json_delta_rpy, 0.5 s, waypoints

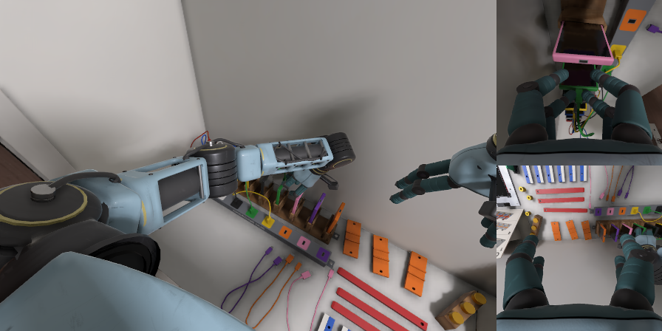R 452 -112 427, 0 0 -100, 0 100 0, 112, tips 19 -66 131, 19 66 131, -19 66 131, -19 -66 131. L 542 176 158, -4 41 -91, -99 -10 -1, 29, tips 19 23 131, 19 -22 131, -19 -12 131, -19 11 131. Base. Camera 115 41 773, 52 36 -78, 57 -82 0

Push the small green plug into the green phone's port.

{"right": {"position": {"x": 1.2, "y": 1.4, "z": -0.2}, "rotation": {"roll": -0.1, "pitch": 0.0, "yaw": 0.0}}, "left": {"position": {"x": 1.0, "y": 0.2, "z": 2.5}, "rotation": {"roll": -0.5, "pitch": 0.1, "yaw": 0.1}, "index": {"index_x": 0.0, "index_y": 0.3, "index_z": -0.1}, "middle": {"middle_x": 0.0, "middle_y": 11.9, "middle_z": -4.5}, "ring": {"ring_x": 0.0, "ring_y": -11.4, "ring_z": -4.2}}}
